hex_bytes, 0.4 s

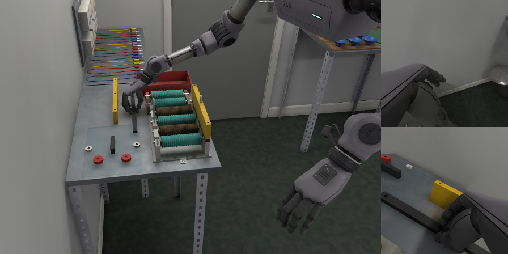R -230 825 1273, 2 97 -26, -97 -5 -23, 12, tips 15 32 124, 22 60 125, 5 59 125, -12 58 122, -30 59 109. L 269 601 529, 0 100 0, 88 0 47, 96, tips 15 12 123, 26 -105 124, 5 -106 125, -16 -106 122, -40 -102 103. Base. Camera 836, 1 58 81, 100 -2 0

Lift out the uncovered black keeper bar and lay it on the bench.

80180280A800800800FFF7EE74386480786A83680083881A80081E811800800800800800800800800800000800800800800800800800800800800800800800800800800800800
